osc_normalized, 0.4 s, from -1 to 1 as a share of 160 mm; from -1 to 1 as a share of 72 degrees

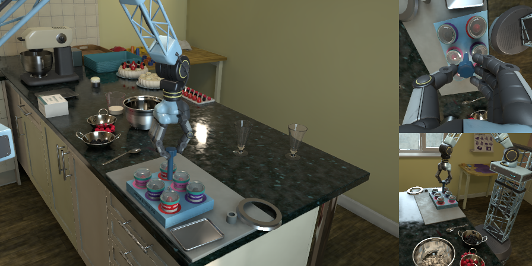R 624 -251 219, 0 -1 -100, -88 48 0, 35, tips 0 -29 176, 30 23 178, 0 29 179, -30 23 178. Camera -228 -998 782, 73 55 -41, 61 -79 5

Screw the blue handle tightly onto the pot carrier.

[-0.008, 0.015, -0.128, 0.005, 0.004, 0.007, 0.74, 0.000, 0.000, 0.000, 0.000, 0.000, 0.000, 0.000, 0.000, 0.000, 0.000, 0.000, 0.000]
